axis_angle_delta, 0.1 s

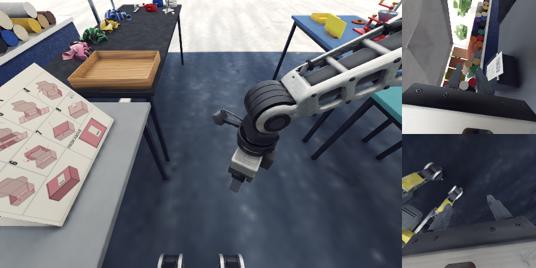R 300 -100 150, 0 0 -100, 87 -50 0, 80. L 337 766 168, 69 72 3, 2 2 -100, 31. Base. Head 0 50. Camera 117 0 516, 64 0 -77, 0 -100 0

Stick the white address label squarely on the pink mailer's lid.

right position: 0.0 0.0 0.0
left position: 0.1 0.4 -3.1; rotation: 0.34 -0.30 0.89 4.0
base: 0.0 0.0 0.0
